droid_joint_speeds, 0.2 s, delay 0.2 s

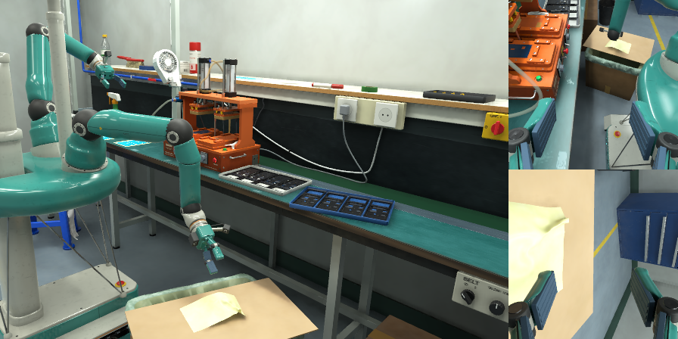R joints 61 66 99 -135 69 -95, 215 -686 560, -23 -83 -50, -13 -49 86, 70. L joints 20 5 105 39 87 -118, 386 192 1055, 0 -88 -47, -100 0 0, 70. Torso joints 440. Camera -586 -1552 1218, 72 64 -28, 67 -74 4

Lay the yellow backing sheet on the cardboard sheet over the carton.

done
